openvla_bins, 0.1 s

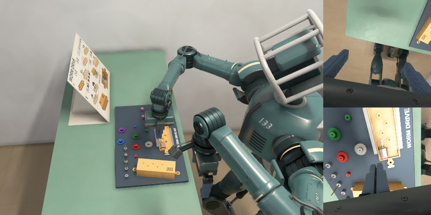R -11 117 1304, -3 75 66, 99 -5 11, 1. L 109 192 876, -2 75 66, -11 -66 74, 110. Base. Camera 1047, 2 -75 -66

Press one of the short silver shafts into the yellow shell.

135 127 139 128 128 128 0 128 128 128 128 128 128 255 128 128 128
